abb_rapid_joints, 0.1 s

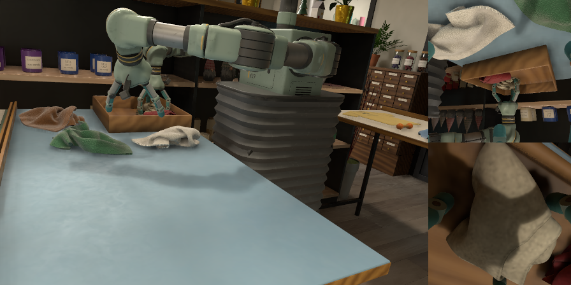R joints 84 72 -91 124 -128 103 111, 380 -355 29, 0 0 -100, 2 100 0, 107, tips 0 -62 147, 53 31 146, -53 31 146. L joints 92 25 -88 63 -84 104 7, 556 66 152, -30 -57 -77, 94 -6 -32, 142, tips 0 82 147, 71 -41 147, -71 -41 147. Torso joints 285. Base. Camera 805 972 320, -47 -84 -28, -88 46 10
T_ROB_R: MoveAbsJ [83.7,71.7,-91.1,123.7,-127.8,102.7,111.4], vmax, fine, tool0;
T_ROB_R: g_MoveTo 107.1;
T_ROB_R: Set_thumb [0.0,-61.8,146.8];
T_ROB_R: Set_index [53.3,30.8,146.3];
T_ROB_R: Set_middle [-53.1,30.7,146.5];
T_ROB_L: MoveAbsJ [91.6,25.3,-87.7,62.7,-83.8,104.3,6.7], vmax, fine, tool0;
T_ROB_L: g_MoveTo 142.1;
T_ROB_L: Set_thumb [0.0,81.8,146.9];
T_ROB_L: Set_index [70.7,-40.9,146.6];
T_ROB_L: Set_middle [-70.7,-40.7,146.8];
Set_torso [285.4];
Set_base [0.0,0.0,0.0];

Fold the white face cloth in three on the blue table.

T_ROB_R: MoveAbsJ [84.8,71.9,-90.6,123.7,-126.8,104.3,110.5], vmax, fine, tool0;
T_ROB_R: g_MoveTo 112.1;
T_ROB_R: Set_thumb [0.0,-63.7,146.7];
T_ROB_R: Set_index [55.1,32.4,146.2];
T_ROB_R: Set_middle [-55.8,32.3,146.4];
Set_base [0.0,-0.1,0.0];
